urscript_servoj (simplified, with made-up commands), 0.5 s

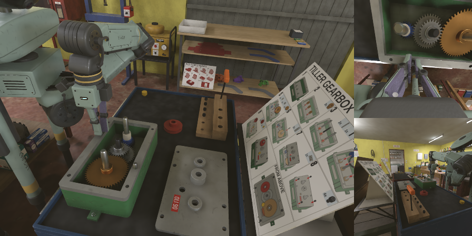R joints -38 117 44 130 39 101 80, 392 -166 98, 0 0 -100, -15 -99 0, 7. Torso joints 601. Base. Camera 558 -651 480, 9 81 -58, 100 -7 6
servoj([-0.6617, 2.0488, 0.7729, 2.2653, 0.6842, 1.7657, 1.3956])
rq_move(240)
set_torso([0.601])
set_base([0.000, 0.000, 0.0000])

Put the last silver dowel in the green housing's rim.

servoj([-0.6621, 2.0478, 0.7739, 2.2676, 0.6854, 1.7642, 1.3951])
rq_move(214)
set_base([0.000, 0.000, 0.0002])
